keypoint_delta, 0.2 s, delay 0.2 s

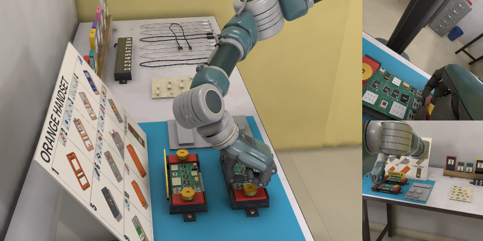R 127 583 665, 0 100 -1, 100 0 0, 7, tips 17 31 106, 18 63 108, 7 44 73, -10 40 65, -21 39 59. Base. Camera 616, -1 54 84, 100 2 0

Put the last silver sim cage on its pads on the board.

R500491500505500500496500500t500500500i500500499m499500501r500500501l500500500 B500500500
